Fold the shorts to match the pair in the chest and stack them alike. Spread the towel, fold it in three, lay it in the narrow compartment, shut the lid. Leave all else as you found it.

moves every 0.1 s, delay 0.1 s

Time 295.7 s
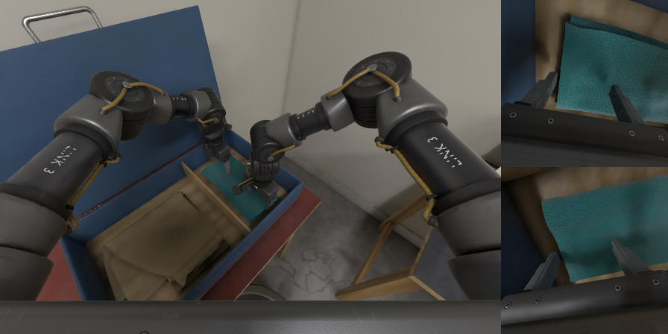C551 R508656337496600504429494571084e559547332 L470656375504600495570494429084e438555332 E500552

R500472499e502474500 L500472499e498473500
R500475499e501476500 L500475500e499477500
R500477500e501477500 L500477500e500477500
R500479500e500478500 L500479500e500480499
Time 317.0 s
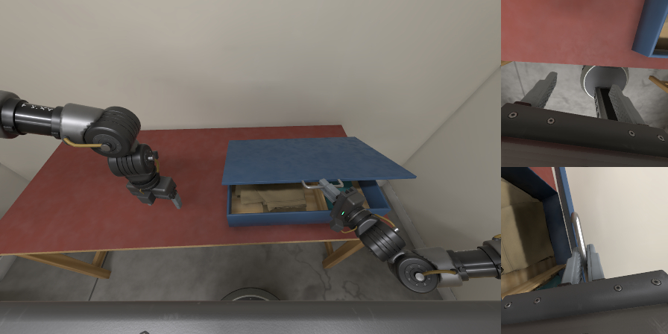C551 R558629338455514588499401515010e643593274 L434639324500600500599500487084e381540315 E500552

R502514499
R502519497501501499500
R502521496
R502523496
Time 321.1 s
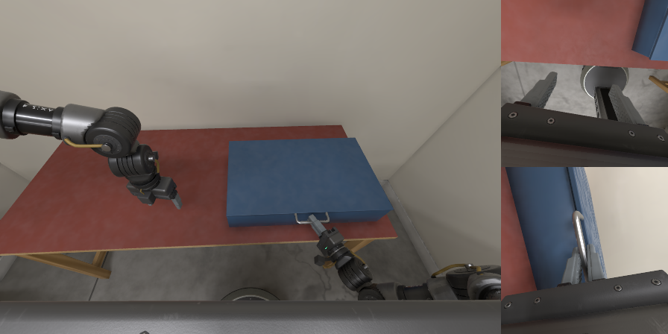C551 R558673328456510589499401511010e626619262 L434639323500600500599500487084e381541315 E500552

hold
hold
hold
R502501501500500500524
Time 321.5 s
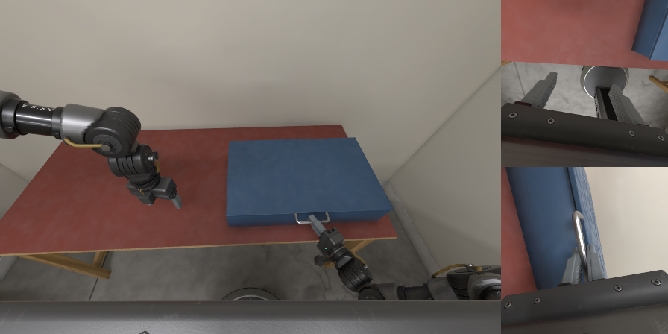C551 R558673328456510589499401511010e626619262 L434639323500600500599500487084e381541315 E500552

hold
hold
R500500499
hold
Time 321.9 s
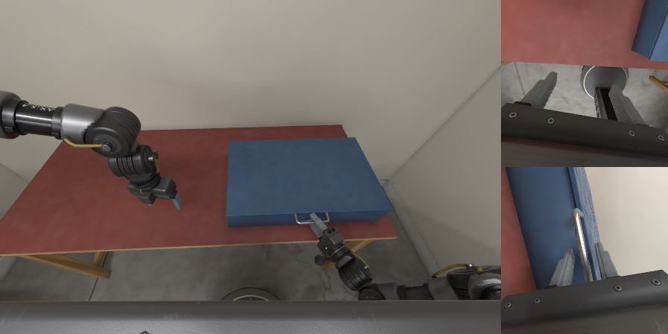C551 R558673328456510589499401511034e626619261 L433639323500600500599500487084e381541314 E500552

hold
hold
hold
R502500494500500500503
R504499487500500500505
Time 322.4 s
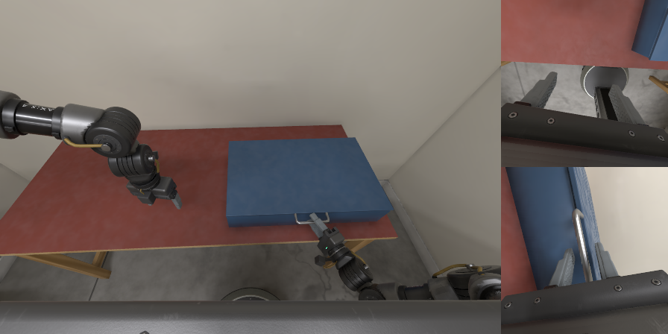C551 R558673328456510589499401511034e626619261 L433639323500600500599500487084e381541314 E500552

R508498479e509498480
R511496475500500500513e512496474
R513495473e514494474
R514494474500500500519e513493478
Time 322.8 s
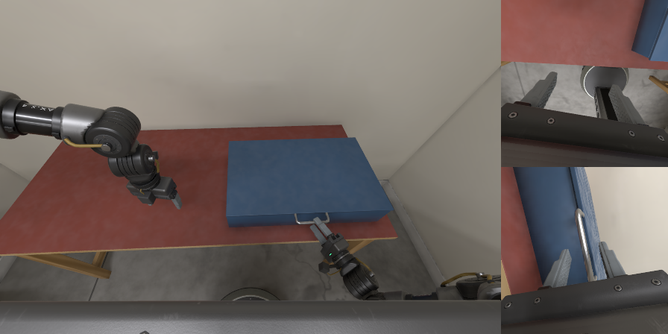C551 R561673320456510589499401511052e630618253 L433639323500600500599500487084e381541314 E500552

R515493476e513491481
R517492479500500500514e514489481
R515492483e512490485
R512493487
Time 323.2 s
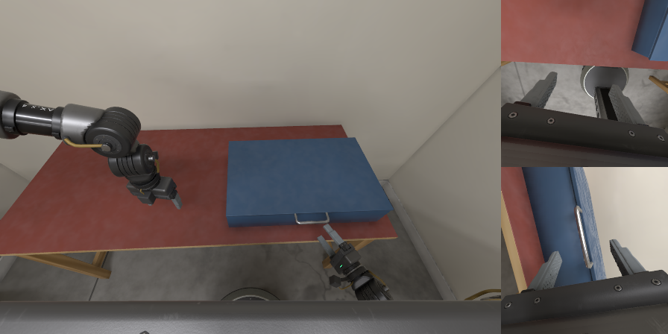C551 R567670311456511589499401511080e635614246 L433639323500600500599500487084e381541314 E500552

R506496492
hold
hold
hold
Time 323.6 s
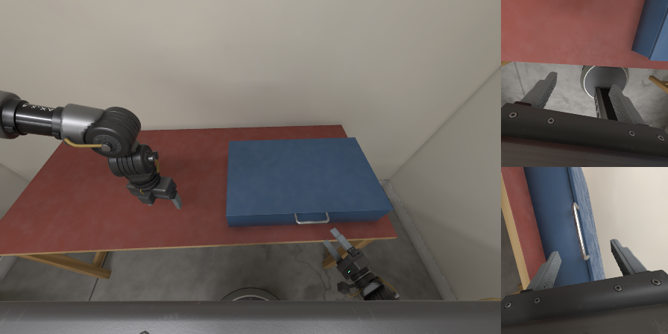C551 R569668309456510589499401511080e636613245 L433639323500600500599500487084e381541314 E500552

hold
hold
hold
hold
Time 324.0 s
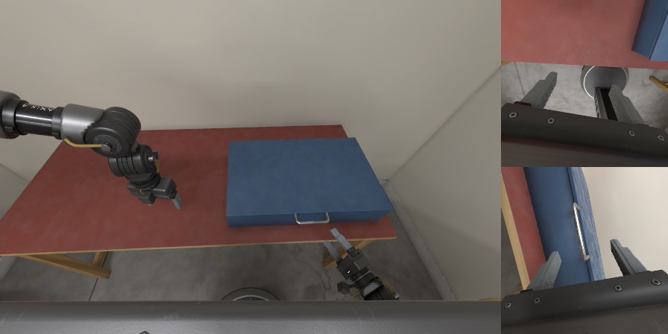C551 R569669309456510589499401511080e636613245 L433639323500600500599500487084e381541314 E500552

hold
hold
hold
hold
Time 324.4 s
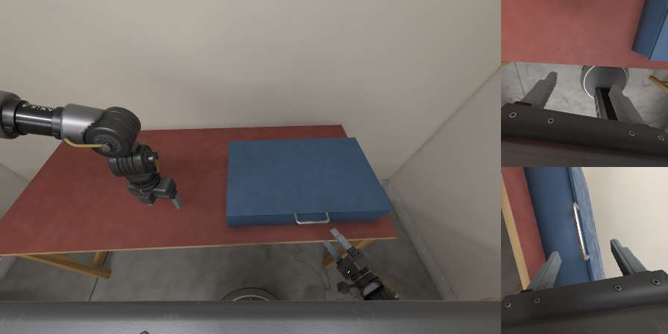C551 R569669309456510589499401511080e636613245 L433639323500600500599500487084e381541314 E500552

done
